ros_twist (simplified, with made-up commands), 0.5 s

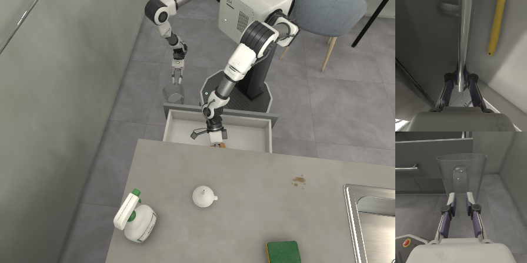R 473 -84 50, 64 71 -31, 74 -67 -1, 20. L 636 470 181, 31 64 -70, -51 -51 -69, 11. Camera 959 729 1159, -30 -38 -88, -79 62 0

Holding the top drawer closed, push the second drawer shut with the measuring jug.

right_twist: {linear: {x: 0.088, y: 0.080, z: 0.000}, angular: {x: 0.00, y: 0.01, z: 0.04}}
right_gripper: {position: 0.001}
left_twist: {linear: {x: 0.000, y: -0.001, z: 0.000}, angular: {x: 0.00, y: 0.00, z: 0.00}}
left_gripper: {position: 0.000}
